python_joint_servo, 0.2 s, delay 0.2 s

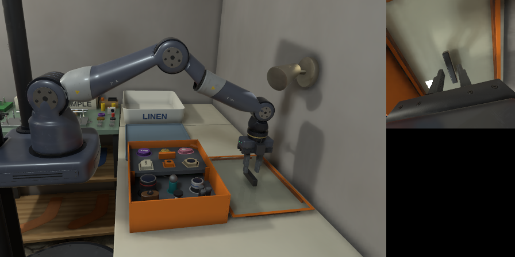R joints 6 74 38 0 68 -96, 699 -66 56, 0 0 -100, 100 0 0, 33. Torso joints 503. Base. Camera 269 -869 533, 23 90 -36, 97 -22 7
arm.servo_j([0.105, 1.296, 0.665, 0.005, 1.183, -1.676])
arm.gripper.move(0.033)
torso.move(0.503)
base.move(0.000, 0.000, 0.000)

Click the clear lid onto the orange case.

arm.servo_j([0.104, 1.344, 0.652, -0.002, 1.151, -1.672])
